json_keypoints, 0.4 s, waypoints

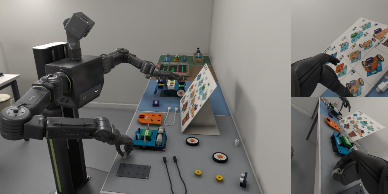R 445 -222 22, 3 6 -100, 42 91 7, 9, tips 13 28 104, 20 49 105, 6 49 105, -8 34 51, -18 33 47. L 468 381 144, 56 7 -83, -82 -10 -56, 81, tips 13 11 103, 20 -89 104, 5 -89 105, -9 -33 56, -18 -32 50. Base. Camera 889 -981 645, -38 84 -38, 91 40 -1
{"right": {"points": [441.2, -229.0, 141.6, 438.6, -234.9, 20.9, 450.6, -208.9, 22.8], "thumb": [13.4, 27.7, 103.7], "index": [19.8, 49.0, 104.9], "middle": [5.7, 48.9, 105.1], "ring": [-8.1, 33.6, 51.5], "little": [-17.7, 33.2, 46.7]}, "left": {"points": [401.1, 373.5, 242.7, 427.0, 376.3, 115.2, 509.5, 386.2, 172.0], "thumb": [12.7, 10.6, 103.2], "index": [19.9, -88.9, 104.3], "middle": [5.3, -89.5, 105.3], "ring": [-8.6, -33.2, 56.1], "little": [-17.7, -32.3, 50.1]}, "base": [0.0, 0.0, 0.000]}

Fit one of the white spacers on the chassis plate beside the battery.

{"right": {"points": [440.9, -229.5, 159.0, 440.2, -230.4, 38.6, 449.0, -212.5, 40.0], "thumb": [13.2, 37.2, 100.7], "index": [18.9, 44.5, 103.3], "middle": [4.7, 43.9, 102.1], "ring": [-8.1, 33.5, 48.9], "little": [-17.6, 34.3, 43.6]}, "left": {"points": [401.1, 373.3, 242.8, 427.0, 376.2, 115.3, 509.5, 386.0, 172.0], "thumb": [12.6, 10.3, 103.3], "middle": [4.8, -89.5, 105.3], "ring": [-8.6, -33.3, 55.9], "little": [-17.8, -32.2, 50.7]}}
